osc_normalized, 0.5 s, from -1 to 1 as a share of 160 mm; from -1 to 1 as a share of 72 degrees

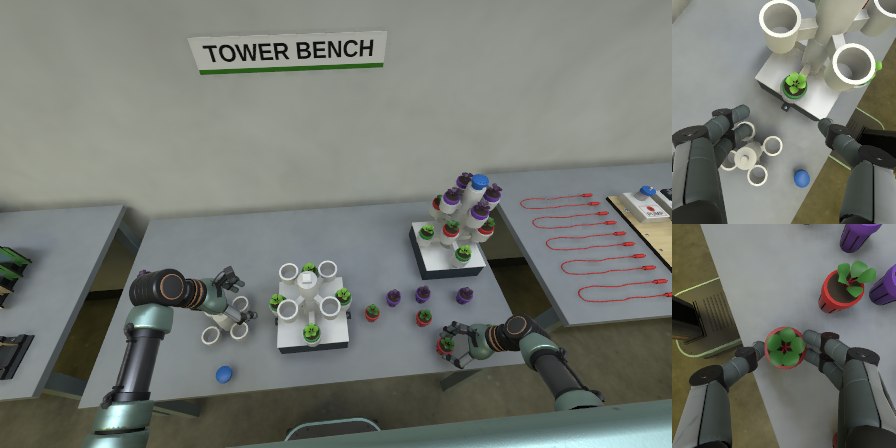R 338 -350 750, 17 47 -86, 94 -33 0, 39, tips 0 -28 145, 12 28 147, -12 29 147. L 451 199 928, 25 -43 -87, -87 -50 0, 76, tips 0 47 145, 12 -45 147, -12 -46 147. Base. Head -5 52. Camera 127 -7 1634, 61 -5 -79, -9 -100 0

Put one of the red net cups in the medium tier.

[0.134, 0.117, 0.477, 0.014, -0.001, 0.032, 0.62, 0.000, -0.009, 0.001, 0.000, 0.000, 0.000, 0.000, 0.000, 0.000, 0.000, 0.000, 0.000, 0.000, 0.000, 0.000, -0.20, 0.000, 0.000, 0.000, 0.000, 0.000, 0.000, 0.000, 0.000, 0.000, 0.000, 0.000, 0.000, 0.000, 0.000]
